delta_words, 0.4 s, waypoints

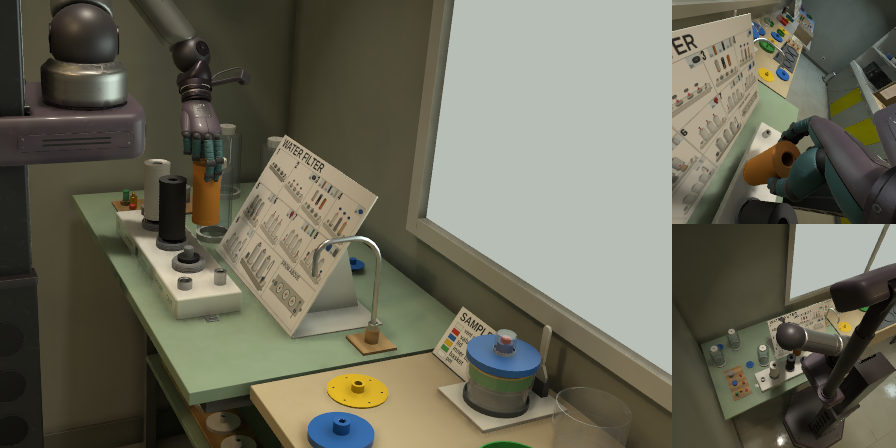R -211 512 1609, 0 100 1, 35 0 -94, 47, tips 15 13 124, 24 74 125, 7 75 125, -10 43 56, -22 42 51. Base. Camera 744, 3 35 94, 100 -8 0

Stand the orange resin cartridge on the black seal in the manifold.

R left 22 down 22 near 60 ccw 1 close 15t501518497i499491499m500490497r500500500l501499500 B501500500
